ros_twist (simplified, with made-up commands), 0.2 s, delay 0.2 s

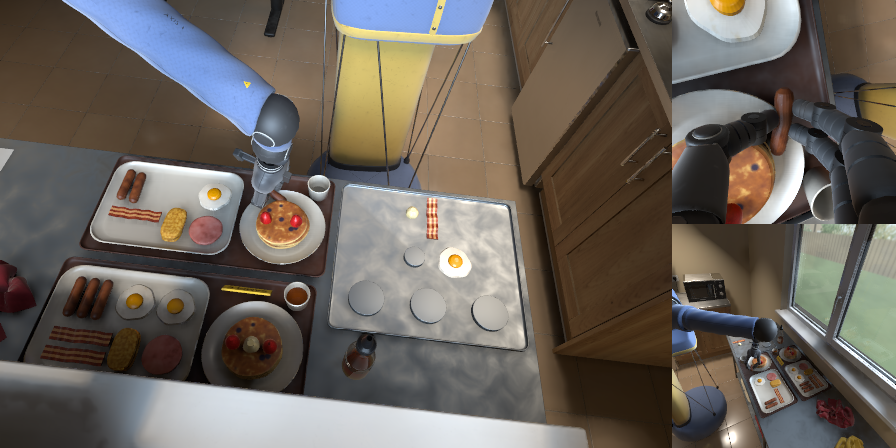R 497 -341 47, -26 -11 -96, -90 39 20, 11, tips 0 -17 176, 15 18 178, -15 16 178. Base. Camera 1116 -227 938, -51 6 -86, -1 100 7

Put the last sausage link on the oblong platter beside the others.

twist: {linear: {x: -0.007, y: 0.003, z: 0.063}, angular: {x: 0.11, y: -0.24, z: 0.05}}
gripper: {position: 0.000}
thumb: {thumb_x: 0.000, thumb_y: -0.003, thumb_z: 0.005}
index: {index_x: 0.000, index_y: 0.000, index_z: 0.000}
middle: {middle_x: 0.000, middle_y: 0.000, middle_z: 0.000}
cmd_vel: {linear: {x: 0.000, y: 0.000}, angular: {z: 0.00}}
